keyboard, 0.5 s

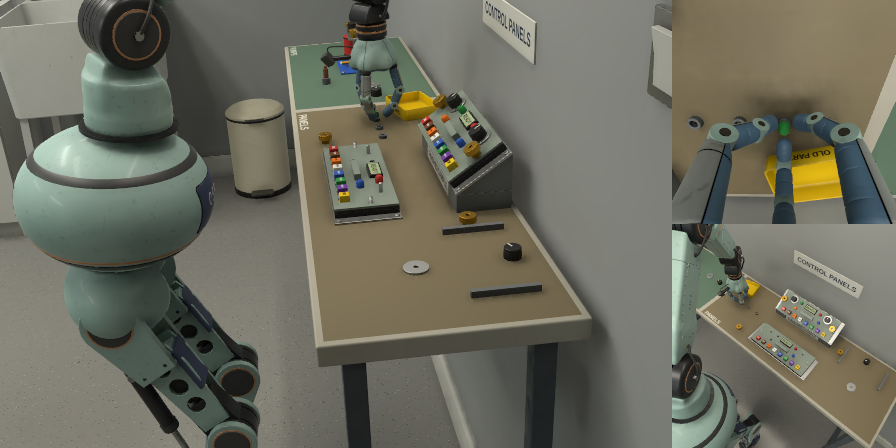R 44 521 1601, 0 100 0, 42 0 91, 21, tips 0 -16 147, 16 10 147, -18 11 146. Base. Camera 542, -3 43 90, 100 7 0

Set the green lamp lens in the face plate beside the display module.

> f1 x21 thumb 0 3 -1 index -5 -3 -1 middle 5 -4 0
